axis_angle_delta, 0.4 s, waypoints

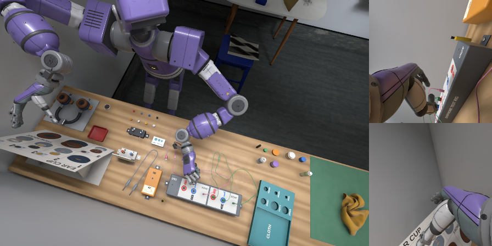R 529 -230 387, 73 27 -63, 44 -89 12, 96, tips 15 -12 123, 21 106 124, 4 106 125, -13 107 122. L 523 389 94, 37 74 -56, -87 6 -49, 12, tips 17 -28 107, 17 -66 108, 6 -44 74, -10 -41 66. Base. Camera 615 303 961, -38 -6 -92, -27 96 5

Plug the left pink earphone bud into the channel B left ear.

right position: 0.0 0.0 0.0
left position: -4.0 -2.8 0.3; rotation: -0.69 -0.41 0.60 26.7; gripper: 1.2; thumb: 0.0 0.0 0.0; index: 0.0 0.0 0.0; middle: 0.0 0.0 0.0; ring: 0.0 0.0 -0.1
